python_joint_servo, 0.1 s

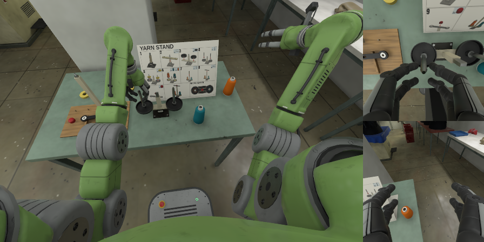R joints 35 4 84 53 51 -103 108, 622 -471 348, 83 -17 -53, -21 -98 -1, 116, tips 18 -66 147, 18 66 147, -18 66 146, -18 -66 147. L joints -8 13 90 12 64 -153 159, 565 132 163, 1 0 -100, -6 -100 0, 20, tips 19 18 147, 18 -18 146, -18 -18 146, -18 18 146. Torso joints 580. Base. Camera 102 -10 652, 53 -6 -85, -12 -99 0
right.servo_j([0.606, 0.074, 1.463, 0.922, 0.898, -1.795, 1.889])
right.gripper.move(0.116)
right.move_thumb(0.018, -0.066, 0.147)
right.move_index(0.018, 0.066, 0.147)
right.move_middle(-0.018, 0.066, 0.146)
right.move_ring(-0.018, -0.066, 0.147)
left.servo_j([-0.135, 0.229, 1.574, 0.215, 1.125, -2.677, 2.776])
left.gripper.move(0.020)
left.move_thumb(0.019, 0.018, 0.147)
left.move_index(0.018, -0.018, 0.146)
left.move_middle(-0.018, -0.018, 0.146)
left.move_ring(-0.018, 0.018, 0.146)
torso.move(0.580)
base.move(0.000, 0.000, 0.000)

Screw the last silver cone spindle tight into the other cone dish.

right.gripper.move(0.117)
right.move_middle(-0.018, 0.065, 0.147)
right.move_ring(-0.018, -0.065, 0.147)
left.servo_j([-0.134, 0.230, 1.574, 0.215, 1.127, -2.678, 2.772])
left.gripper.move(0.016)
left.move_thumb(0.019, 0.014, 0.146)
left.move_index(0.018, -0.016, 0.146)
left.move_middle(-0.018, -0.016, 0.146)
left.move_ring(-0.018, 0.016, 0.146)
